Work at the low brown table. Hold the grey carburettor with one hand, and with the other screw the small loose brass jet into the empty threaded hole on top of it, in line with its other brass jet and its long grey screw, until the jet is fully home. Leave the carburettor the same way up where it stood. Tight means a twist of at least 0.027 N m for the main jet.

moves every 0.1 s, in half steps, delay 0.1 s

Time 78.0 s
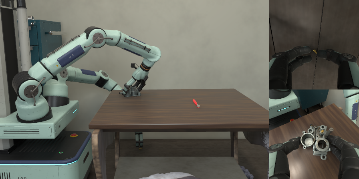C510 R494582702452579539563500577077t500451677i515546678m485554678e452500636 L505705797500600500490500599014t500519658i515482660m485482660e439576797

R496502491514544514500 L500502500
R495502493513540510500 L500502500
R497502493512536508500 L500502500
R496502495511530506500
R496502495510524505500
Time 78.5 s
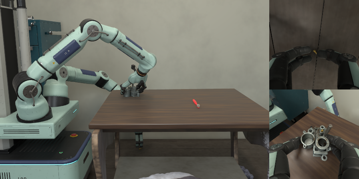C510 R493582701464568564588500548077t500451677i515546678m485554678e448490623 L505706797500600500490500599014t500519658i515482660m485482660e439577797

R497500497508518503500 L500500500
R499500496505514502500m500491500e491488493 L500502500
hold
R498500501
R498500501501500502500
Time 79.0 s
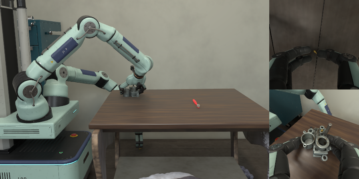C510 R493582700470565570592499539077t500451677i515546678m485554678e447488621 L505706796500600500490500599014t500519658i515482660m485482660e439577797

hold
hold
hold
L500504500
L499508503
L498512501500498500500
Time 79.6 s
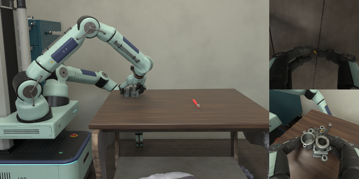C510 R493582700470564570592500539077t500451677i515546678m485554678e447488621 L505707797500600500490500599014t500519658i515482660m485482660e439578797

R500500500 L500512500
L499512498
L500512500
L500512500
L500512500
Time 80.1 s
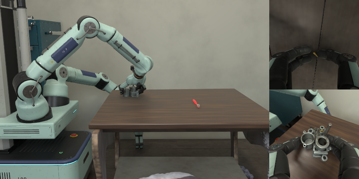C510 R493582700470564570592500539077t500451677i515546678m485554678e447488621 L505710797500600500489500599014t500519658i515482660m485482660e439580796

L500510500
L500510500
L500508500
L500506500
L500506500
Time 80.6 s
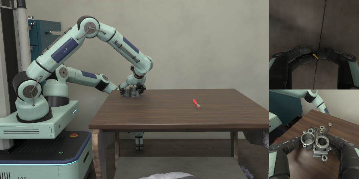C510 R493582700470564570592500539077t500451677i515546678m485554678e447488621 L505712797500600500489500599014t500519658i515482660m485482660e440582795

L500506500
L500506500
L501504502
R500500500500500500500 L500500500
Li500500501
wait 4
L501502502t500499500i500501500
Lt500496500i500504500m500504500
Lt500495500i500505500
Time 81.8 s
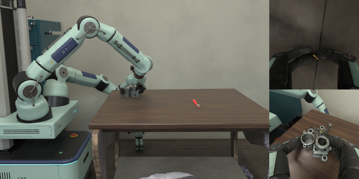C510 R493582700470564570592499539077t500451677i515546678m485554678e447488621 L505713797500600500489500599014t500519658i515483660m485482660e440583794

Li500505500m500505500
Lt500496500i500505500m500505500
Li500505500
Lt500497500i500505500m500505500
Lt500497500i500504500m500504500
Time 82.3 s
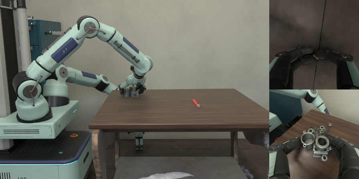C510 R493582700470564570592499539077t500451677i515546678m485554678e447488621 L505713797500600500489500599001t500513658i515489660m485489660e440583794

L500502500t500496500m500504500
Lt500501500i500499500m500499500
Lt500499499i500501499m500501499
Lt500499498m500502498
Li500502499
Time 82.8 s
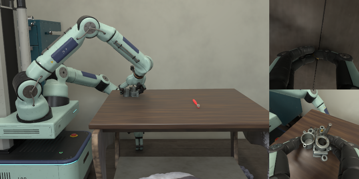C510 R493582700470564570592499539077t500451677i515546678m485554678e447488621 L505713797500600500489500599000t500511658i515492660m485491660e440583794

L500500500t500498499m500503499
L500496500
L500492500
L500488500i500501500
L500486500
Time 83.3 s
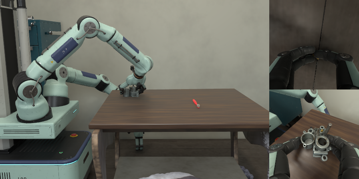C510 R493582700470564570592499539077t500451677i515546678m485554678e447488621 L505713797500600500489500599000t500511658i515494659m485491659e440583794

L500484500
L500486500t500497499
L500490500
Lm500503499
Li500501500m500504499
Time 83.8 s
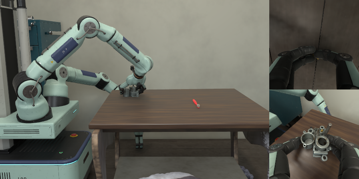C510 R493582700470564570592500539077t500451677i515546678m485554678e447488621 L505709797500600500489500599000t500511658i515495659m485491660e440579796

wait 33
Lm500504498
hold
hold
hold
hold
hold
hold
hold
hold
L500490500
L500478500
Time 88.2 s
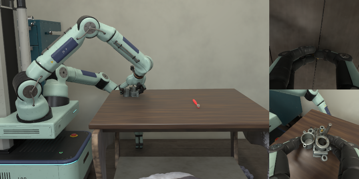C510 R493582700470564570592499539077t500451677i515546678m485554678e447488621 L505709797500600500489500599000t500511658i515495659m485491660e440580796

L501464502
L500454500
L500440500
L500430500e486442518
L500416500500498500500e482434520
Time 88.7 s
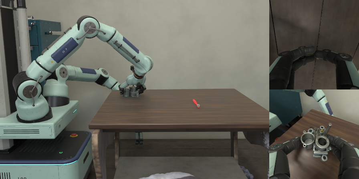C510 R493582700470564570592500539077t500451677i515546678m485554678e447488621 L505700797500600500489500599000t500511658i515495659m485491660e439570798

L500406500498496501500e481426518
Re500502500 L500400500498492501500e484422515
L498402501498490501500e481424512
L498402501498488501500e482430509
L501400502496488501500e481432505
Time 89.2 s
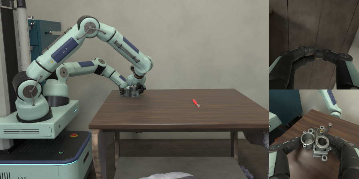C510 R493582700470564571592499539077t500451677i515546678m485554678e447488621 L505676797501600500484500599000t500511658i515495659m485491660e434552803

L501400502493488503500e480438504
L500402500490488502500e477440502
L499400498488488502500e477444502
L500400496488488502500e478448500
L500402496488488502500e480454499
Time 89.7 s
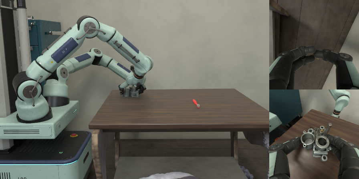C510 R493582700470564570592500539077t500451677i515546678m485554678e447488621 L505650797500600494473506596000t500511658i515495659m485491660e428535804

L500404494487488505500
L500402489487488505500
L501402485488488502500
L500402483488488502500
L497404482487488505500m500505497e485460489
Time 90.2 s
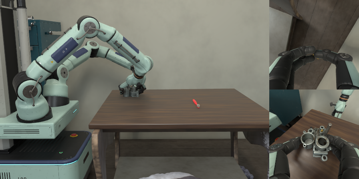C510 R493582700470564570592500539077t500451677i515546678m485554678e447488621 L505624794499599484463515592000t500511658i515495659m485491660e423521802

L499404481487488505500e489462487
L498406479489488504500e490462487
L499404477487488505500e492464486
L498406479485488506500e494468485
L498406479481490507500e499474486
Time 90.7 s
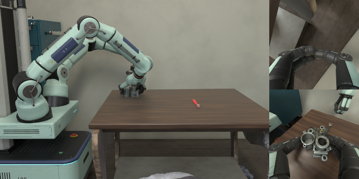C510 R493582700470564570592500539077t500451677i515546678m485554678e447488621 L504599789498596474452522585000t500511658i515495659m485492660e419510799

L498404479480490508500e501482487
L500406478475488508500
L499406477473490508500
L497410469469490510500
L495418459468490510500
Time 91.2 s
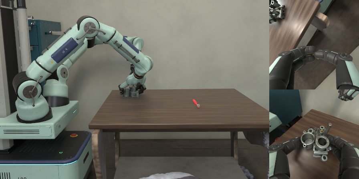C510 R493582700470564570592499539077t500451677i515546678m485554678e447488621 L504574783497590456443534574000t500511658i515495659m485492660e419505796

L494432451468490510500
L490444442466492511500
L488462436465494509500e493516516
L488476436465494509500
L488488436465494509500
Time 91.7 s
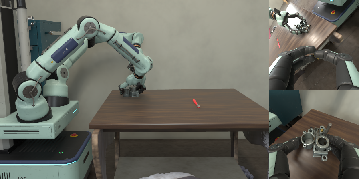C510 R493582700470564570592500539077t500451677i515546678m485554678e447488621 L501556767494571430433549556000t500511658i515495659m485492660e419506797

L488496436463494510500
L486502437463496510500
L485506435464498507500
L486510432464500506500
L487512434463500504500
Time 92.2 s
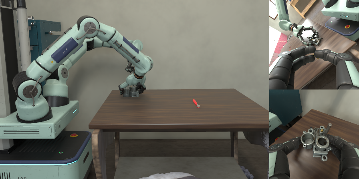C510 R493582700470564570592499539077t500451677i515546678m485554678e447488621 L498555751492548413428557538000t500511658i515495659m485492660e416511801

L489514433463500504500
L488516432465498503500
L488526425465498503500
L488532419467500502500e502568523
L489538423475500501500e509566518
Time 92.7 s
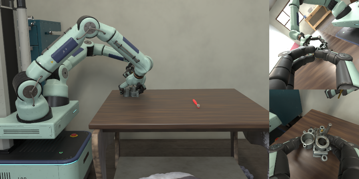C510 R493582700470564570592499539077t500451677i515546678m485554678e447488621 L495558733491518402426564519000t500511658i515495659m485492660e416523806

L491538433483498500500
L493536445492498501500
L495532455
L498524467500500500500
L498516477
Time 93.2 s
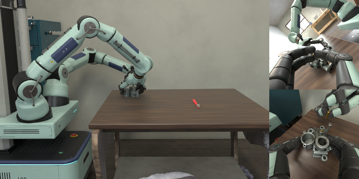C510 R493582700470564570592499539077t500451677i515546678m485554678e447488621 L493566717491504401425565510000t500511658i515495659m485492660e419534809

L498510488
L500504494
hold
hold
hold
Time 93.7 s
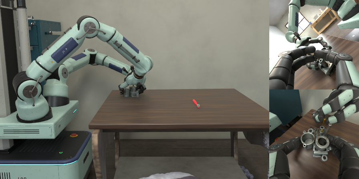C510 R493582700470564570592499539077t500451677i515546678m485554678e447488621 L493569713491504401425565510000t500511658i515495659m485492660e420536808

L498502501
L498506501
L497510499
L497510499
L500508500
L501506502
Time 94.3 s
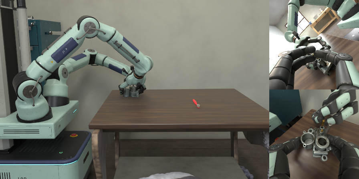C510 R493582700470564570592499539077t500451677i515546678m485554678e447488621 L492570713491504401425565510000t500511658i515495659m485492660e420537809

L500504500
L500504500
L500504500
L500504500
L500500500
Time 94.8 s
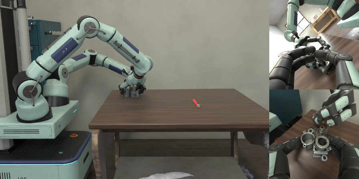C510 R493582700470564570592499539077t500451677i515546678m485554678e447488621 L492571713491504401425565510000t500511658i515495659m485491660e420537809

hold
hold
hold
hold
hold
L500496500
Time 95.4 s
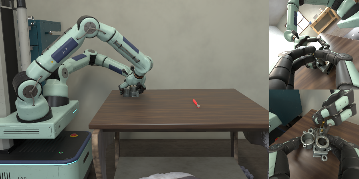C510 R493582700470564570592499539077t500451677i515546678m485554678e447488621 L492571713491504401425565510000t500510658i515495659m485491660e420537809

L500492500
L500492500
L500494500
hold
hold
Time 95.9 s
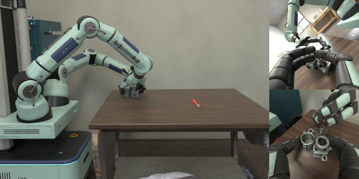C510 R493582700470564570592499539077t500451677i515546678m485554678e447488621 L492570713491504401425565510000t500511658i515495659m485491660e420536809

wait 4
L501500497
hold
L501504497
hold
L500504500
L500504500
